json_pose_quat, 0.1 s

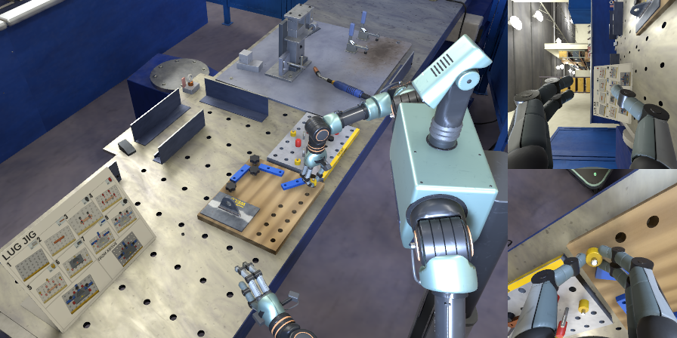R 325 -402 40, 0 0 -100, 77 64 0, 15, tips 0 -16 145, 12 16 146, -12 15 147. L 501 200 256, 65 -76 2, 5 2 -100, 55, tips 0 37 145, 12 -35 146, -12 -35 146. Base. Camera 364 915 1283, 10 -73 -67, -99 -11 -3
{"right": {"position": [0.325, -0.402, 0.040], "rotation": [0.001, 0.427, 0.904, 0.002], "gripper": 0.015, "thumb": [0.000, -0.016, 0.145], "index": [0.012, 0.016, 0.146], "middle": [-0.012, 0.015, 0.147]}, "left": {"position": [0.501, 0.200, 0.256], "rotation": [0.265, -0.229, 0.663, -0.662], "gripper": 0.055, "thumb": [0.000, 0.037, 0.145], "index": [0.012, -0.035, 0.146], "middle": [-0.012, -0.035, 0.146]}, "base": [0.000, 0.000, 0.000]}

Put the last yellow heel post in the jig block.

{"right": {"position": [0.325, -0.402, 0.053], "rotation": [-0.001, 0.427, 0.904, 0.002], "gripper": 0.000, "thumb": [0.000, -0.005, 0.141], "index": [0.012, 0.008, 0.143], "middle": [-0.012, 0.004, 0.143]}, "left": {"gripper": 0.056, "index": [0.012, -0.036, 0.146], "middle": [-0.012, -0.036, 0.146]}}
